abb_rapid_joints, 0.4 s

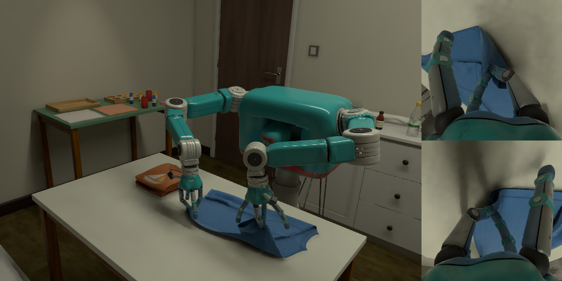R joints 84 36 -83 81 89 -70 -83, 525 -92 31, 6 12 -99, -82 57 2, 0, tips 0 -5 124, 85 0 117, 0 7 123, -75 0 122. L joints 90 44 -83 85 -88 90 75, 511 192 90, -4 17 -98, 96 27 1, 0, tips 0 4 125, 76 0 121, 0 -9 124, -76 0 121. Torso joints 372. Base. Camera 1281 646 655, -71 -62 -33, -66 75 3
T_ROB_R: MoveAbsJ [84.2,35.8,-82.8,81.5,89.3,-70.1,-82.9], vmax, fine, tool0;
T_ROB_R: g_MoveTo 0.0;
T_ROB_R: Set_thumb [0.0,-4.7,123.7];
T_ROB_R: Set_index [85.1,0.0,117.5];
T_ROB_R: Set_middle [0.0,7.0,123.1];
T_ROB_R: Set_ring [-75.4,0.0,122.1];
T_ROB_L: MoveAbsJ [89.8,43.6,-83.3,85.1,-87.7,89.8,75.0], vmax, fine, tool0;
T_ROB_L: g_MoveTo 0.0;
T_ROB_L: Set_thumb [0.0,4.2,124.7];
T_ROB_L: Set_index [75.8,0.0,121.5];
T_ROB_L: Set_middle [0.0,-8.7,124.0];
T_ROB_L: Set_ring [-75.8,0.0,121.5];
Set_torso [371.9];
Set_base [0.0,0.0,0.0];

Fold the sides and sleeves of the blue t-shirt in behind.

T_ROB_R: MoveAbsJ [83.0,38.6,-81.8,85.9,88.7,-67.7,-81.8], vmax, fine, tool0;
T_ROB_R: Set_thumb [0.0,10.7,113.8];
T_ROB_R: Set_index [85.0,0.0,117.9];
T_ROB_R: Set_middle [0.0,-13.1,110.1];
T_ROB_R: Set_ring [-75.3,0.0,122.2];
T_ROB_L: MoveAbsJ [91.0,44.7,-83.9,93.6,-87.3,92.4,81.5], vmax, fine, tool0;
T_ROB_L: Set_thumb [0.0,-13.8,112.9];
T_ROB_L: Set_index [75.4,0.0,121.6];
T_ROB_L: Set_middle [0.0,13.5,109.2];
T_ROB_L: Set_ring [-76.0,0.0,121.3];
Set_base [0.1,0.0,0.0];
